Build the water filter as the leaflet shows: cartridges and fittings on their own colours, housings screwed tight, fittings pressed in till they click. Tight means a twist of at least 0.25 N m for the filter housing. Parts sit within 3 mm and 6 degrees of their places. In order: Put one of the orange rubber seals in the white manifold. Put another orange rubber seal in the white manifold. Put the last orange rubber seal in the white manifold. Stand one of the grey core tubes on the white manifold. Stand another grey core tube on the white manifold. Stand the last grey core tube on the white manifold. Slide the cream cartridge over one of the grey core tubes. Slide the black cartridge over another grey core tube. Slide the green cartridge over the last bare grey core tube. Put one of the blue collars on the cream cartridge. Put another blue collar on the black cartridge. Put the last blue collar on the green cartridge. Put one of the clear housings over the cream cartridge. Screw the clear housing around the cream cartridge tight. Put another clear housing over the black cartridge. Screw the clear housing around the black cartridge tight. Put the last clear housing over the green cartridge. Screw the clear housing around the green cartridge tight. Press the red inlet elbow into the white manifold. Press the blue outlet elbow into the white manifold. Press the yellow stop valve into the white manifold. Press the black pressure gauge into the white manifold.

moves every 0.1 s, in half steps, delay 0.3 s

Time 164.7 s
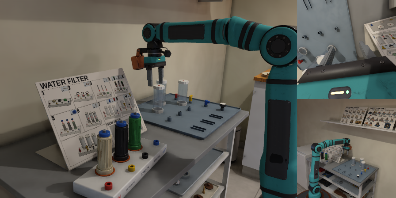C517 R513569544507600494446499416075

R522516609503458507500
R515518575
R509516542
R503508516
R502502504502500499500
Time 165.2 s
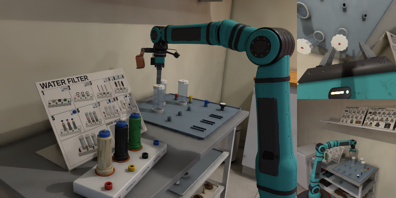C517 R517573572499600499498499400075

hold
hold
hold
hold
hold
R498496496
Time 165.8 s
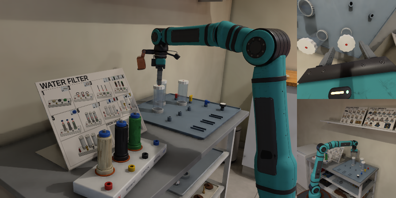C517 R518575576500600500499500400075

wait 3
R501506497
R501516497
R501530497
R502538499
R502536499
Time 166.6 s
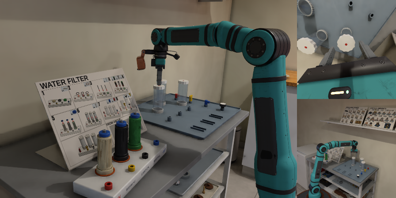C517 R518575576500600500499500400075

R502526499
R501510497
hold
hold
R501498497500500500476
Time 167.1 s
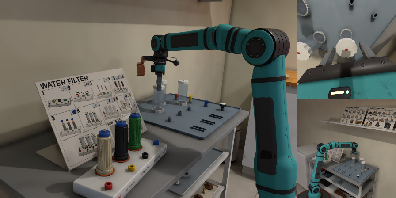C517 R518583576500600500499500400075

hold
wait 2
R501492497
R501484497
R501468497
R501452497
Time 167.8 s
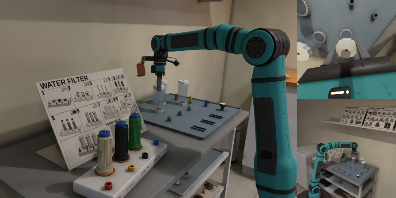C517 R518583576500600500499500400058

R501446497
R501456497
R499472498
R499486498
hold
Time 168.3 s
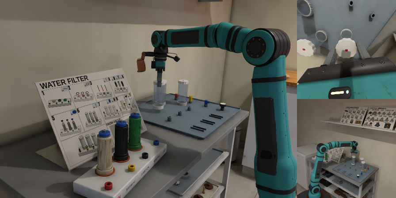C517 R518576576500600500499500400058

hold
R501482497
R501462497
R501428497
R500398496
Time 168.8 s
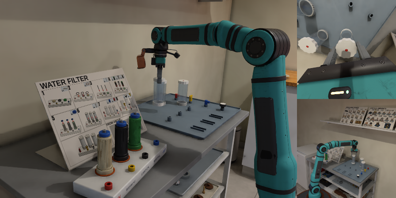C517 R518573576500600500499500400058

R498368490
R494358477500498500500
R482380438500492500500
R471416394500484500500
R459454360502470499500
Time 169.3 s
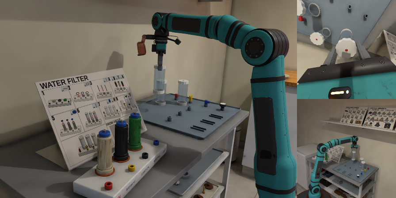C517 R518553576500600500499500400058

R456476348500454500500
R455490345500436500500
R455494347498422501500
R455494347498410501500
R454496349498400501500
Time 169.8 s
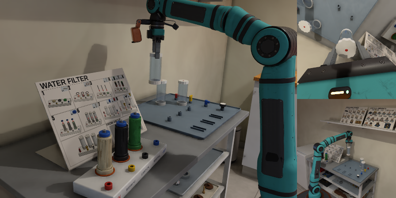C517 R510539550500600501521501402058

R456496353498394501500
R458496356497390499500
R460496362497390499500
R462496366497390499500
R463496367498390501500
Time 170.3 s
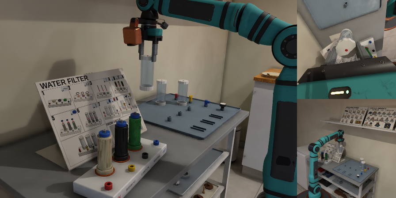C517 R500538516500600501582501442058

R461496368498390501500
R460496366498390501500
R458496363497390499500
R458496356497392499500
R458496352498394501500
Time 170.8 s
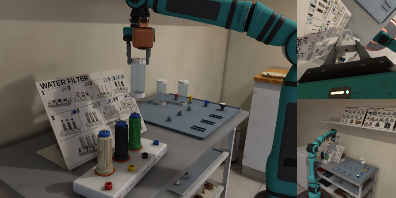C517 R492537486500600501597500525058

R456496348498402501500
R456494348498412501500
R454496347498430501500
R454498349498448501500
R459502358498462501500
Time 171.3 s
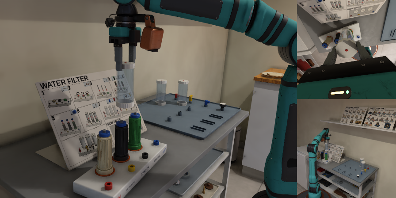C517 R482537453500600500548500588058

R465506377498470501500
R475514412498480501500
R486518447
R495514476
hold
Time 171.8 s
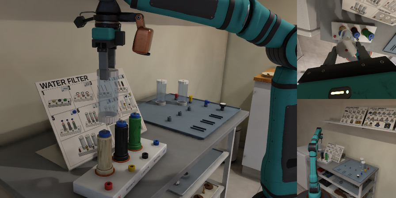C517 R473538421500600500513499599058

hold
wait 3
R503496503
hold
hold
R505496502
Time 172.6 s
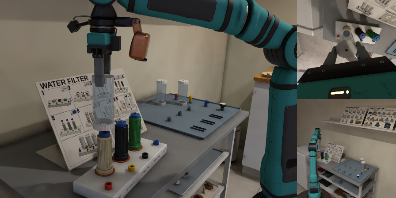C517 R471540416500600500511500599058

hold
hold
hold
R503504501
R503512501
R503518501
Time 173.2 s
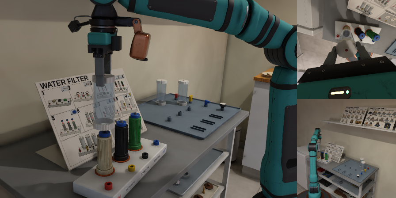C517 R472540417500600500511500599058

R503522501
R503534501
R503548501
R503566501
R504578500
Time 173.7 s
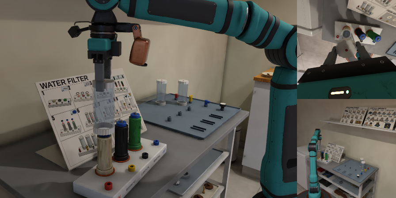C517 R471544417500600500511500599058

R504586500
R504584500
R503572501
R503554501
R502536499
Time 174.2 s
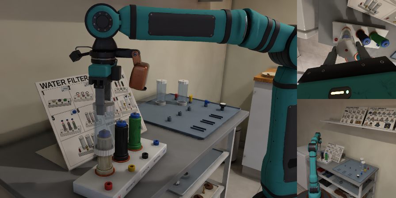C517 R472561417500600500511500599058

R502522499500504500500
R502510499500526500500
R503502501500554500500
R503500501500588500500
R503500501500610500500
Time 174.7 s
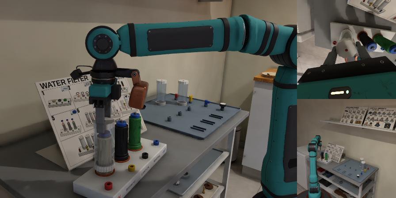C517 R471572417500600500512500599058

R503500501500622500500
R503500501500626500500
R503500501500628500500
R503500501500628500500
R503500503500628500500
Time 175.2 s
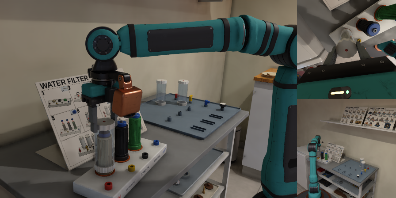C517 R472573417500600500577500564058

R503500503500626500500
R503500503500626500500
R503500501500626500500
R503500501500628500500
R503500501500628500500
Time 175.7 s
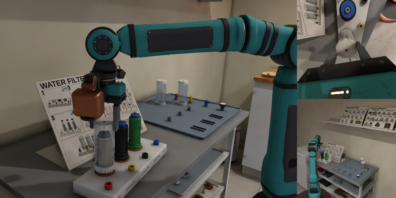C517 R472573417500600500595500469058

R503500501500628500500
R503500501500628500500
R503500501500628500500
R503500501500626500500
R503500501500626500500
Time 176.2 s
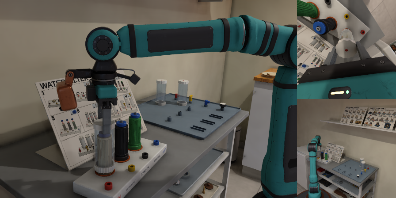C517 R471573417500600500525500403058

R503500501500626500500
R503500501500628500500
R503500501500628500500
R503500501500628500500
R503500501500628500500
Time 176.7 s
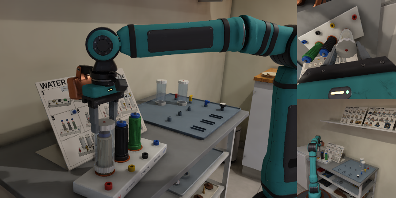C517 R472573417500600500432500427058

R503500501500626500500
R503500501500626500500
R503500501500626500500
R503500501500626500500
R503500501500614500500
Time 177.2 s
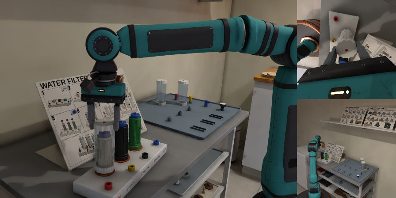C517 R472573417500600500402500519058

R503500501500598500500
R503500501500570500500
R503500501500546500515
R503500501500522500510
hold
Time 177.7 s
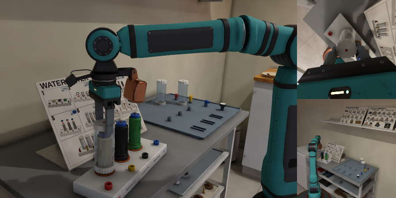C517 R472573417500600500452500588058

hold
R503496501500496500500
R503496501500472500500
R503496501500444500500
R502496499500410500500
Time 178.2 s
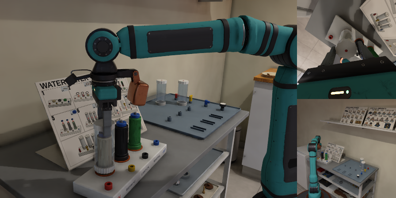C517 R472574417500600500465500594068

R502496499500388500500
R502498499500374500500
R504498500500370500500
R504498500500370500500
R504496500500370500500
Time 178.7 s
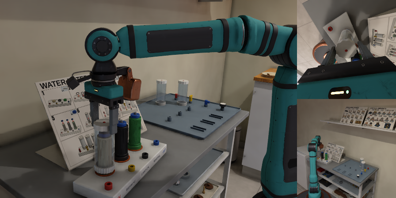C517 R471573417500600500419500559068

R503498501500370500500
R503498501498370501500
R503498501498370501500
R503496501499370503500
R503496501501370502500
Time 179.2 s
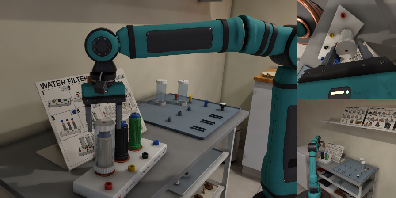C517 R472574417501600501408501460068

R504496500501372502500
R503498501500372500500
R503498501498372501500
R503498501498370501500
R503496501500370500500
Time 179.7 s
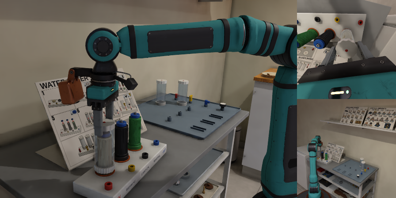C517 R472573417500600501487501401068

R503496501500370500500
R503498501500370500500
R503498501500370500500
R503498501500374500500
R502496499500394500500
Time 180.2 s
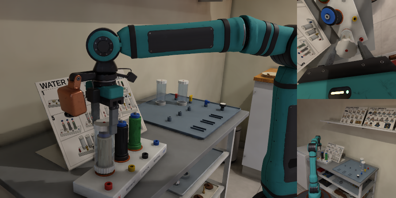C517 R472573417500600500578500438068

R502498499499420498500
R503496501499454498500
R503498501
R503496501500496500500
hold
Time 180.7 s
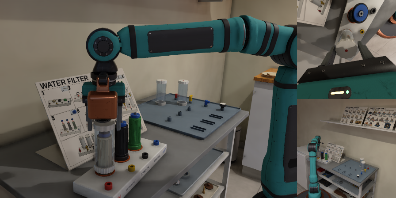C517 R472573417500600500598500517068

hold
R504496498500500500484
R504496498500504500500
R504496498500526500500
R504496498500556500500
R504496498500588500500
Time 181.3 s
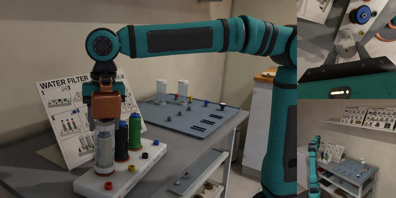C517 R472573417500600500598500522058

R504496498500610500500
R504496498500622500500
R504496498500626500500
R504496498500626500500
R502496499500626500500
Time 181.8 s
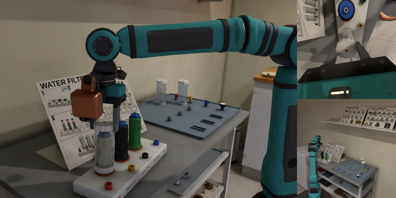C517 R472573417500600500594500465057

R502496499500626500500
R502496499500626500500
R502496499500626500500
R502496499500626500500
R502496499500628500500
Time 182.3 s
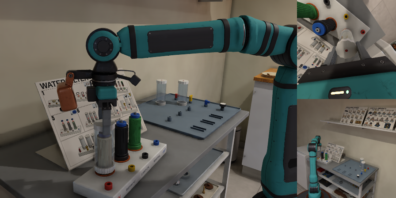C517 R472574417500600500522500403057

R502496499500628500500
R502496499500626500500
R502496499500626500500
R502496499500626500500
R504496500500626500500
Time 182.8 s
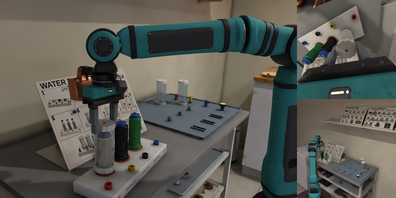C517 R472574417500600500430500428057

R504496500500626500500
R504496500500626500500
R504496500499626498500
R504496500499624498500
R504496500500614500500
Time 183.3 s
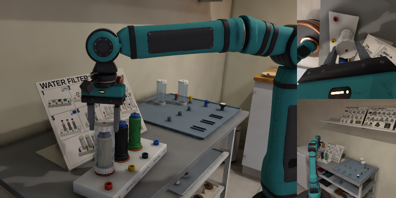C517 R472574417500600500402500519057

R504496500500596500500
R504496500500570500500
R504496500500544500514
R504496500500522500511
hold
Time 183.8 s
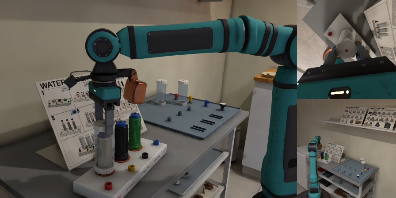C517 R471574417500600500453500588057

R502498499
R502498499500496500500
R502498499500472500500
R503498501500442500500
R503498501500410500500
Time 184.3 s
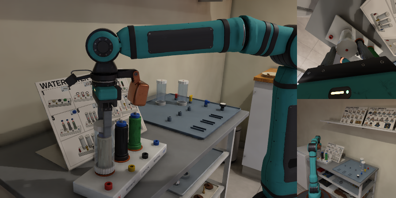C517 R472574417500600500465500594068

R503498501500388500500
R503496501500374500500
R503496501500370500500
R503496501500370500500
R503498501500370500500
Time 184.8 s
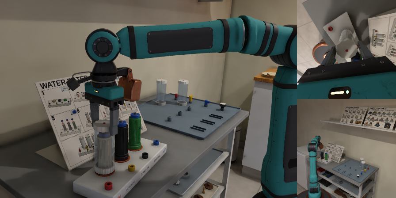C517 R472574417500600500419500558068

R503498501500370500500
R504498500500370500500
R504496500498370501500
R503496501498370501500
R503496501498370501500
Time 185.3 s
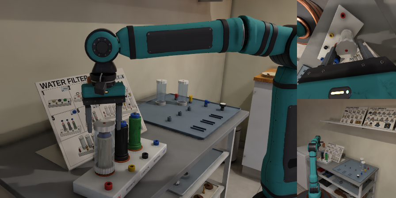C517 R472574417501600501408501460068

R502498499501370502500
R502498499500370500500
R503498501500370500500
R503498501498370501500
R503496501498370501500
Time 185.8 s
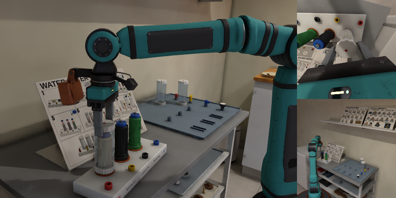C517 R472574417500600501488501401068

R503496501498370501500
R503498501500370500500
R503498501500370500500
R503496501500374500500
R502496499500392500500
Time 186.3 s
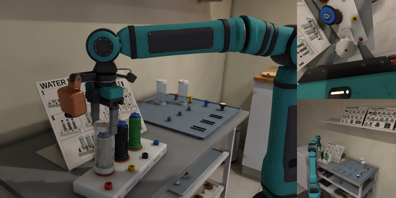C517 R472574417500600500579500439068

R502498499500418500500
R502498499500452500500
R503498501
hold
hold
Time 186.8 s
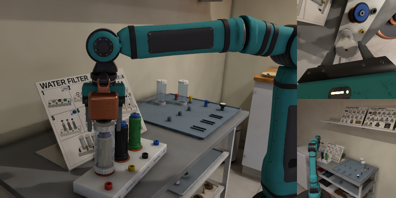C517 R472574416499600500598501519068

R504496500500502500483
hold
hold
hold
R503498501500504500500
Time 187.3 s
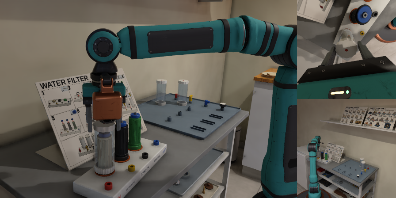C517 R472574417500600500597500524058

R503498501500526500500
R503498501500554500500
R503498501500588500500
R503498501500610500500
R503498501500622500500
R504498500500624500500
